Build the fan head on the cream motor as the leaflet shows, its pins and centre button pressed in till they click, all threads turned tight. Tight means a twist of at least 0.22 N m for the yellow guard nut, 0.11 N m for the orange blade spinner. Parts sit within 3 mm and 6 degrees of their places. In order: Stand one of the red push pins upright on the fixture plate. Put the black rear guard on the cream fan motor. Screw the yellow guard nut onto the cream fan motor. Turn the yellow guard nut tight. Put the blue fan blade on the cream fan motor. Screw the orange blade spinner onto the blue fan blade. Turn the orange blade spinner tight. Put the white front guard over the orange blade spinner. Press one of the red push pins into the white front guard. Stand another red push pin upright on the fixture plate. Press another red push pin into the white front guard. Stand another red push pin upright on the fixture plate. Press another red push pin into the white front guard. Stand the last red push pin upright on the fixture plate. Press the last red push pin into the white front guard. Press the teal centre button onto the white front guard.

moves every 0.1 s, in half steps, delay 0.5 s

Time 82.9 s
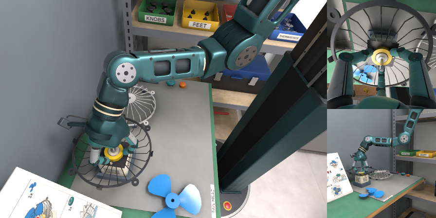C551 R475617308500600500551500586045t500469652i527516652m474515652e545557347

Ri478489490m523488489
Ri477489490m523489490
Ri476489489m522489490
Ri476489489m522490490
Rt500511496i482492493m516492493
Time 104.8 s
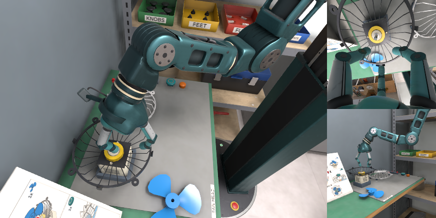C551 R488601308500600500577500564059t500462653i533519653m468519652e559557346

hold
hold
hold
hold
R507500495503480506500t500505500i496498500m504498500
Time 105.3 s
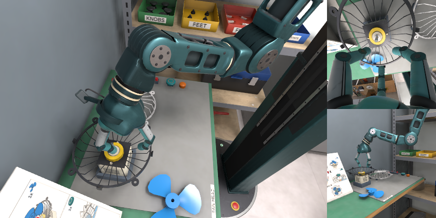C551 R485602308501600500577500564059t500462653i533519653m468519652e559557346

R519498488505458516500t500505499i494496499m506497499
R534498477504444526500t500502500i498499500m501499500
R545500466503434534500t500503499i496498499m503498499
R556502455503428530500t500509498i490494497m510494497
R563506445506426523500t500500501i500500501m500500501
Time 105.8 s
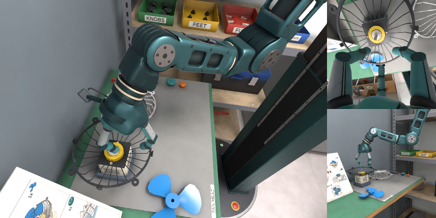C551 R486602308500600500577500564059t500462653i533519653m468519652e559557346

R565518442511422513500t500497501i503502501
R566532440516422503500
R559552443517426493500
R550570452516430483500
R535582465516440475500
